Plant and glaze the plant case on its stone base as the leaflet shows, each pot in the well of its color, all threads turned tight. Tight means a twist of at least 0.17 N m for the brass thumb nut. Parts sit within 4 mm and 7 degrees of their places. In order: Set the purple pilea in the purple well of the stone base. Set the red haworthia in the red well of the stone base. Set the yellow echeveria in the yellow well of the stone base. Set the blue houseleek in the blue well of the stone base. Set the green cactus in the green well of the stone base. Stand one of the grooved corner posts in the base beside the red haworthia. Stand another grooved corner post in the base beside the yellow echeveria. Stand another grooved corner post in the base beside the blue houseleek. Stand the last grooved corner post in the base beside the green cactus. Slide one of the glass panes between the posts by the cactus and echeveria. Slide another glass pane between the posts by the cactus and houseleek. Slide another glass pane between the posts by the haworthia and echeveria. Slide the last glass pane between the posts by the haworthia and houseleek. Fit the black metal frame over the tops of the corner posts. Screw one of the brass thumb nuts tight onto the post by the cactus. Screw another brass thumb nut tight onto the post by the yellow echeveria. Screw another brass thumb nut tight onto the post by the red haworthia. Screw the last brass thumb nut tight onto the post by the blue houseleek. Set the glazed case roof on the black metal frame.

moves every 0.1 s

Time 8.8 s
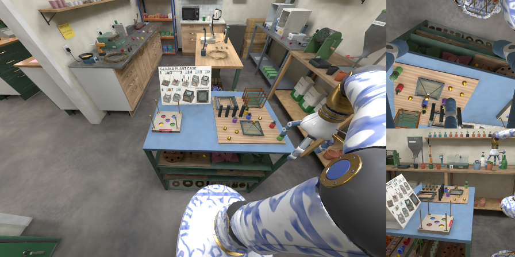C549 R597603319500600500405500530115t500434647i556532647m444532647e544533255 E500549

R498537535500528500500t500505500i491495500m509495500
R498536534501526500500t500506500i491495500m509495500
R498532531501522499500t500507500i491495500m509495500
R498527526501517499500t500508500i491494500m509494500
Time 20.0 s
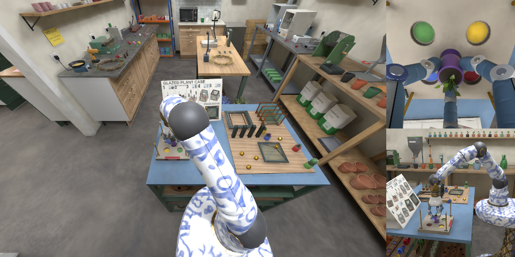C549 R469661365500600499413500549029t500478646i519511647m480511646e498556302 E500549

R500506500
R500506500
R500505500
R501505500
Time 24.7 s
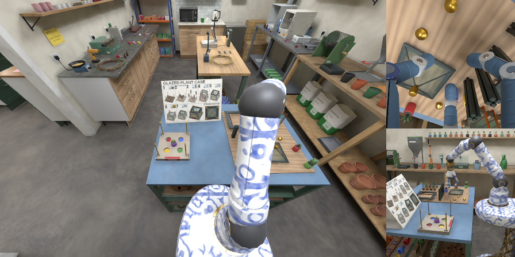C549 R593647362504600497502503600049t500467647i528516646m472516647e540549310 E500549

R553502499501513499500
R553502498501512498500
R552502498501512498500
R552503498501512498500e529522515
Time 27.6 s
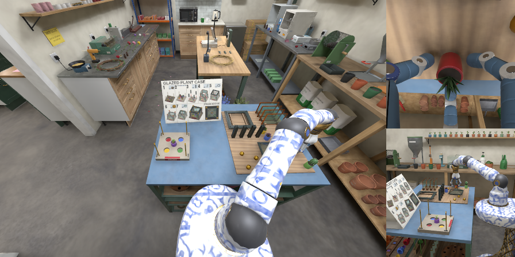C549 R660669360506600497547500588049t500467647i528516646m472516647e587588323 E500549

Rt500503500i498499500m502499500
Rt500505500i496498500m504498500
Rt500505500
Rt500505500i496498500m504498500
Rt500505500i496498500m504497500
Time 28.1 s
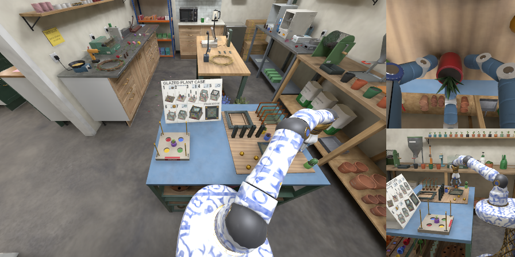C549 R660669360506600497547500588040t500473647i524514646m476514647e587588323 E500549

Rt500505500i496498500m504497500
Rt500505500i496498500m504497500
Rt500506500i496498500m504498500
Rt500501500i499500500m501500500
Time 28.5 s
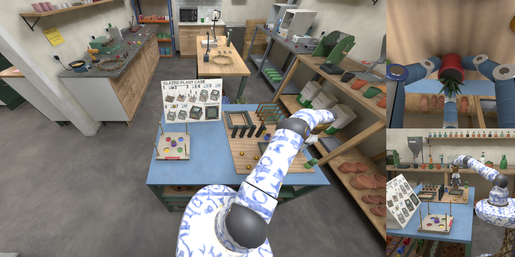C549 R660669360506600497547500588031t500478647i521512647m479512647e587588323 E500549

Rt500504498i495497498m505497498
Rt500507496i491494495m510494495
Rt500510495i488492494m513492493
R500499500m512493494
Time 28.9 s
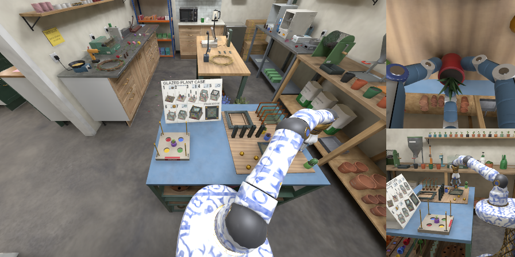C549 R660669360506600497547500588029t500479646i520512646m481511646e587588323 E500549

R500493500
R499485500
R496475500500499500500
R490467500500498500500e488482500
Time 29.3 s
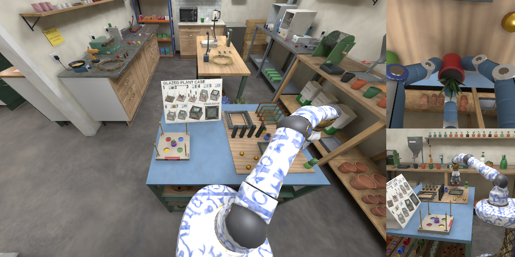C549 R659661360506600497546500589029t500479646i520512646m481511646e586585322 E500549

R477466502500497500500
R463469504500496500500
R453475504499496500500
R448482504499496501500
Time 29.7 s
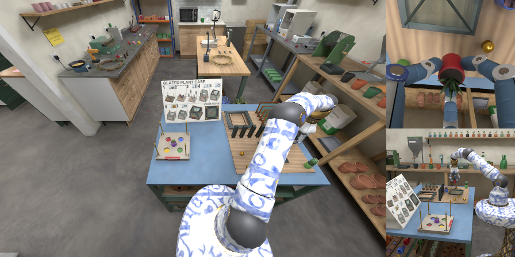C549 R643649361507600498542499591029t500479646i520512646m481511646e572571322 E500549

R446489504499495501500
R445492504500495501500e458474494
R444494505500495501500
R444496505499494501500
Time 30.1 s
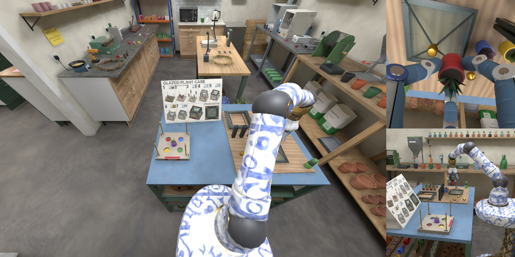C549 R619645363506600499535499594029t500479646i520512646m481511646e554559319 E500549

R445497505499494500500
R445497504500494500500
R445496504500494501500
R445496504499494501500e471487486
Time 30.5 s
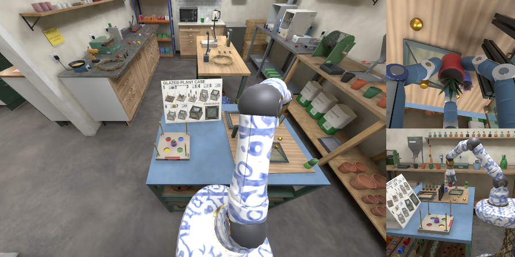C549 R595644365507600499526499597029t500479646i520512646m481511646e540550312 E500549

R446497505499494501500e473490486
R445497505500493501500e476490484
R446496504500493500500
R446496504500494500500
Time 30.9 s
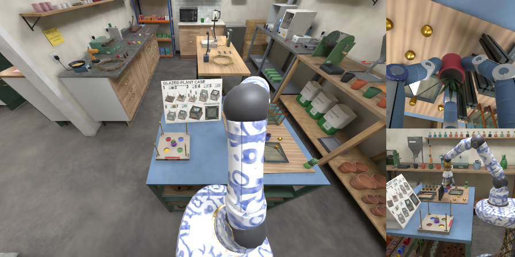C549 R571643367507600500516499599029t500479646i520512646m481511646e529546305 E500549

R446497505499494501500
R447497505499493501500
R446496504500493500500
R446496504500494500500
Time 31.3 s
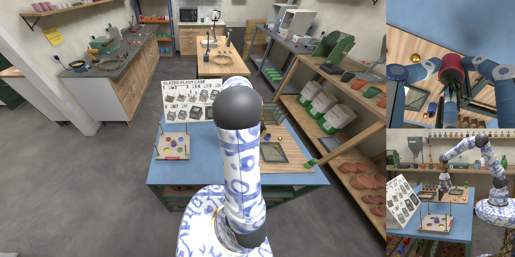C549 R547642368507600500506499600029t500479646i520512646m481511646e522544299 E500549

R446496505500494501500
R446497505500493501500e482502493
R446497504500493500500
R446497505501494500500
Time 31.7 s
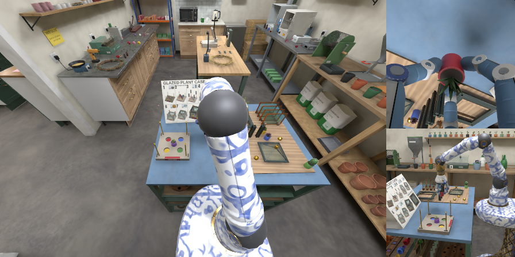C549 R524640370507600501497499600029t500479646i520512646m481511646e514544295 E500549

R447497505500494501500
R446497505500494501500i488493494m511494495
R446496505500494500500
R445497505500494500500
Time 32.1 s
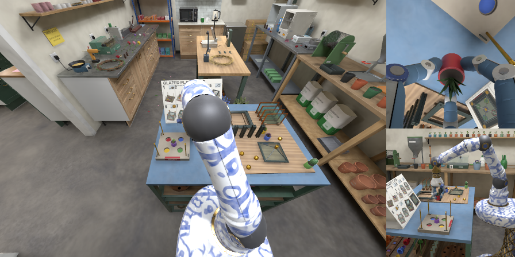C549 R503639372507600502489499599029t500479646i520512646m481511646e507547295 E500549

R446498505501495501500e478512502
R446500505501495501500
R446504504500495500500
R448509505500495500500
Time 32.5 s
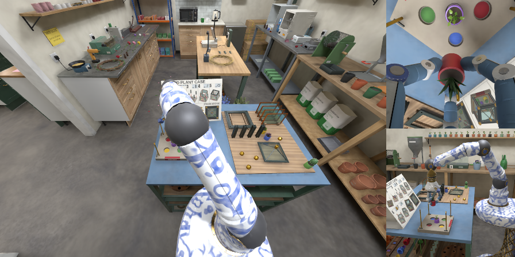C549 R476640374507600502480499598029t500479646i520512646m481511646e497553297 E500549

R451518505501495501500
R456526504501496501500
R468532503500496500500
R481535501500497500500
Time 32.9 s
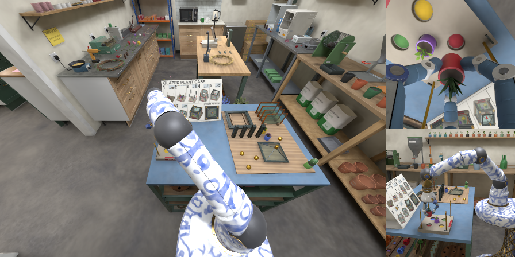C549 R461649375507600503475499597029t500479646i520512646m481511646e488564302 E500549

R491529501501498501500
R497519500
R501509500
R501502500
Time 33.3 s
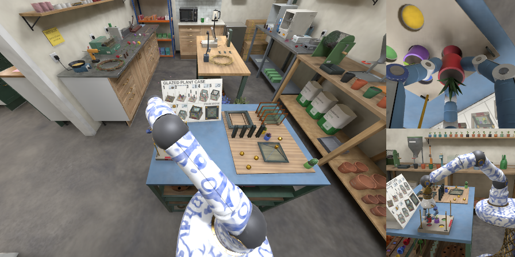C549 R458659375507600504473498596029t500479646i520512646m481511646e486567303 E500549

hold
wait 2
R500500500
R501502500499500501500
R501504500
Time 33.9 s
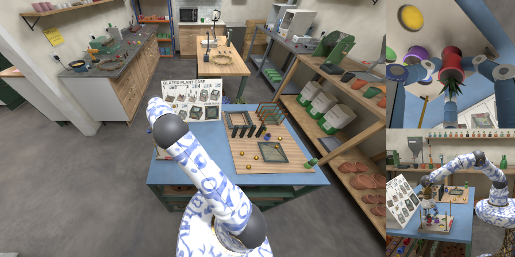C549 R458660375506600503473499596029t500479646i520512646m481511646e486567304 E500549

R501505501499500501500
R501505500499500501500
R501505500
R501506500
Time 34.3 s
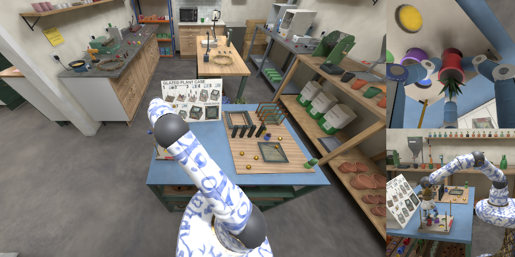C549 R459662375505600502473499596029t500479646i520512646m481511646e486568305 E500549

R500506500
R500505500
R500505500
R500505500
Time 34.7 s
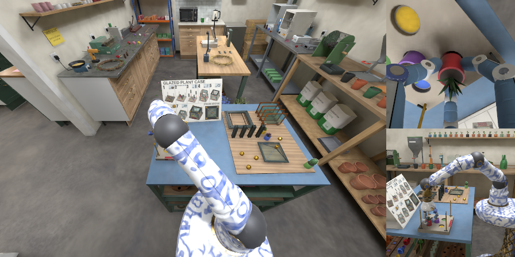C549 R459665375505600502473499596029t500479646i520512646m481511646e486569306 E500549

R500506500e497503500
R501505500e497503500
R501505500e498503501
R500505500e498503501
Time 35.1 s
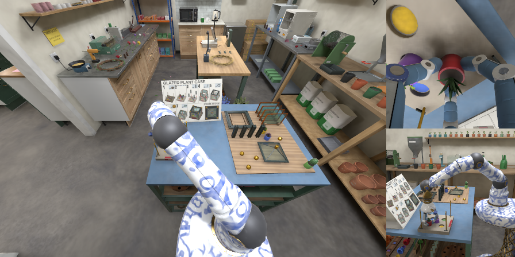C549 R459667375505600502473499596029t500479646i520512646m481511646e485571306 E500549

R500504500
hold
hold
R500500500
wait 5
Rt500505498i493496497m506496497
R500499500t500501500i499500500m501500500
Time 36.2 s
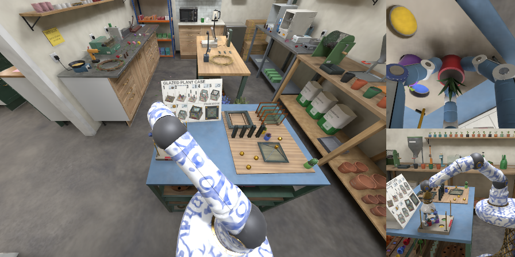C549 R459667376505600502473499596029t500479646i520512646m480511646e484571306 E500549

Rt500499500i501500500m499500500
R500497500t500498500i501501500m499501500
R500489500t500498500i502501500m498501500
R501479500t500498500i502501500m498501500
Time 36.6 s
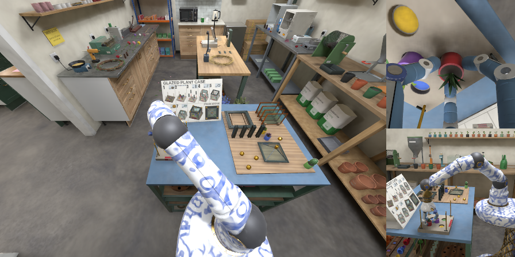C549 R459665375505600502473499596033t500476646i522513646m479512646e485570305 E500549

R503465500499504500500t500492500i506503500m494504500
R505453501500507501500
R512448502500509500500t500494500m495503500
R519450501499510500500t500497500
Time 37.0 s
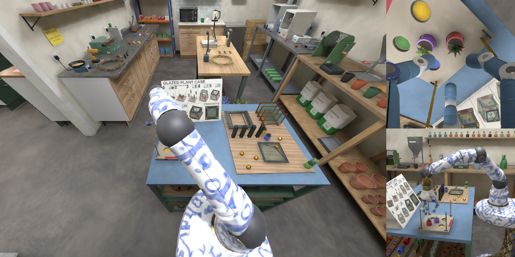C549 R462644376504600501483499599047t500469646i527516646m473516646e489563303 E500549

R529455503499511500500
R538462505500512500500
R545473505500512500500
R551483506499513500500e516488498
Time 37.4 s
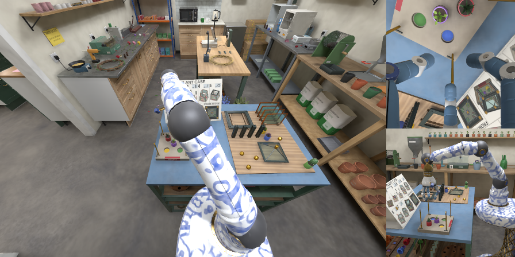C549 R479630378503600501501499600049t500468646i528516646m472516646e498555300 E500549

R553492506499513500500
R554499506499514499500
R555503506499515499500
R554505506500515499500
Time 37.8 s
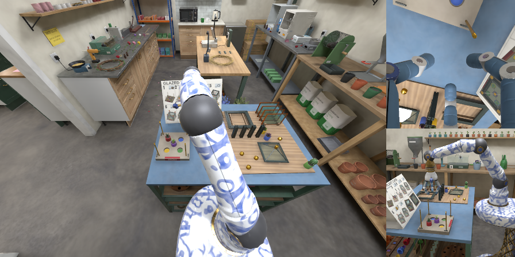C549 R500630381503600499520501598049t500467646i528516646m472516646e505552302 E500549

R554505506500514500500
R554505506500515500500
R554506506500515499500
R554506506500515499500e512506514
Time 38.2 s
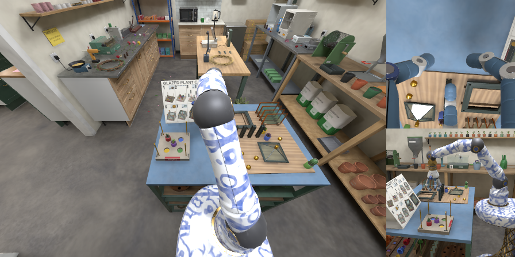C549 R526632384503600498543501590049t500467646i528516646m472516646e512551306 E500549

R554505506500515499500
R555505507499516499500
R555506506499516500500
R554506506500515500500
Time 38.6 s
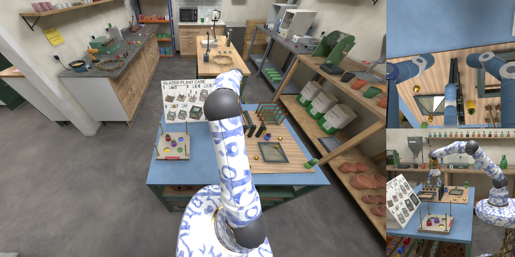C549 R550635387502600496563502577049t500467646i528516646m472516646e519555314 E500549

R554505506500515499500
R554506506500515499500
R555506506500514499500
R555505506500514499500e526519521
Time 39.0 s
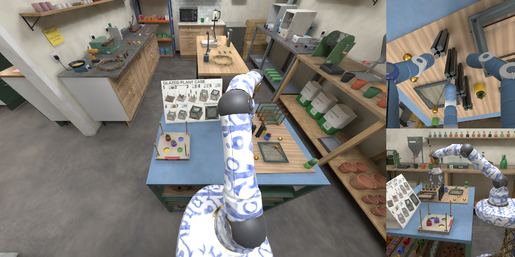C549 R574637389502600495579502562049t500467646i528516646m472516646e530561322 E500549

R554505506500513499500
R554506507500513499500
R555507506500513499500
R555508506501512499500
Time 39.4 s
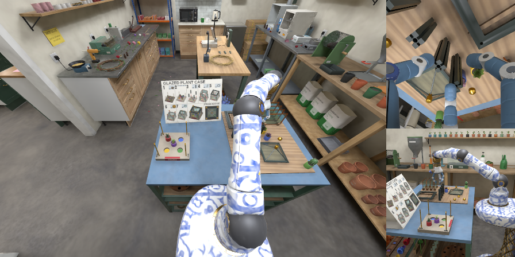C549 R598640392502600493589501545049t500467646i528516646m472516646e545572331 E500549

R553511507501511499500
R551515506500510499500
R543522505500508499500
R532526503501507499500
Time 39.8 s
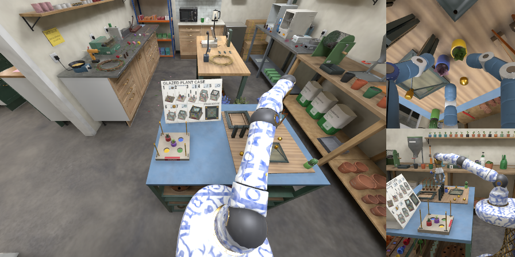C549 R617648395502600492595501532049t500467646i528516646m472516646e566587334 E500549

R517523502501505499500
R506517502
R501509501
hold
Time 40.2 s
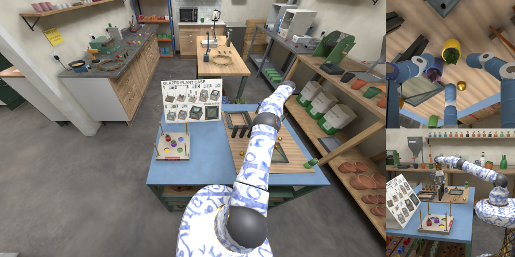C549 R620654395502600493596500529049t500467646i528516646m472516646e570593334 E500549

hold
hold
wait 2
Re503498498
Re506495495
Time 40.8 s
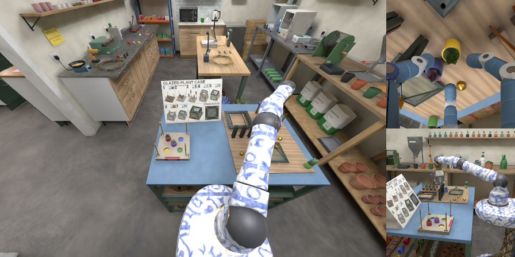C549 R620654395502600493596500529049t500467646i528516646m472516646e570592334 E500549

R500500500e508494494
Re508495495
Re508495495
Re508496495
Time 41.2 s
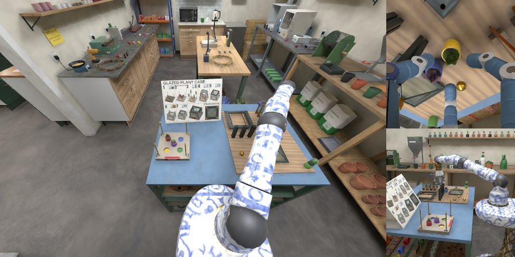C549 R620654395502600493596500529049t500467646i528516646m472516646e574590332 E500549

R499499500
hold
Re503499498
hold
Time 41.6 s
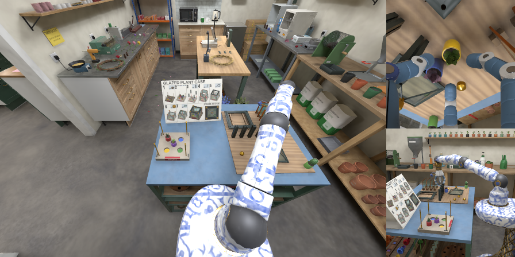C549 R620654395502600493596500529049t500467646i528516646m472516646e575589331 E500549

hold
hold
R501508500
R502517499
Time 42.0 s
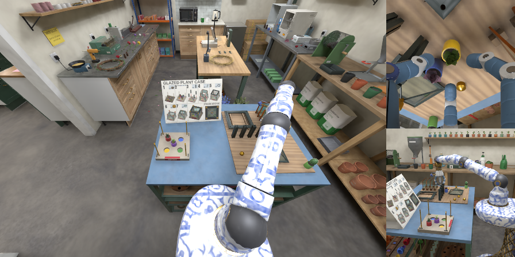C549 R620655395502600493596500529049t500467646i528516646m472516646e576589331 E500549

R501525499
R500528499
R500524500
R500516500
